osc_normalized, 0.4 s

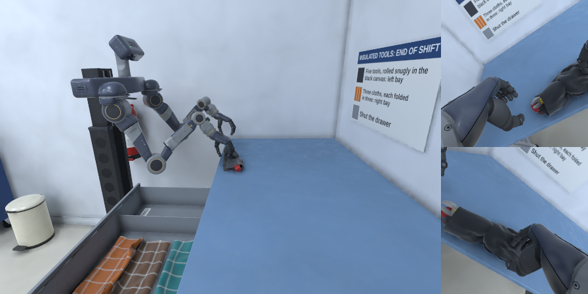R 542 -36 876, 4 9 -100, 100 2 4, 31, tips 15 24 125, 21 70 126, 3 70 125, -13 70 122, -27 72 110. L 540 179 933, 14 -14 -98, -99 0 -14, 40, tips 15 -19 124, 21 -74 125, 4 -74 125, -13 -75 122, -27 -77 109. Base. Camera 661 -1201 1282, -11 95 -30, 99 11 -4

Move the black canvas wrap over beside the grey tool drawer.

[-0.009, 0.021, -0.150, 0.000, 0.015, -0.024, 0.30, 0.000, 0.000, 0.000, 0.000, 0.000, 0.000, 0.000, 0.000, 0.000, 0.000, 0.000, 0.000, 0.000, 0.000, 0.000, 0.001, 0.023, 0.002, 0.000, 0.000, 0.000, 0.17, 0.000, 0.000, 0.000, 0.000, 0.000, 0.000, 0.000, 0.000, 0.000, 0.000, 0.000, 0.000, 0.000, 0.000, 0.000, 0.000, 0.000, 0.000]
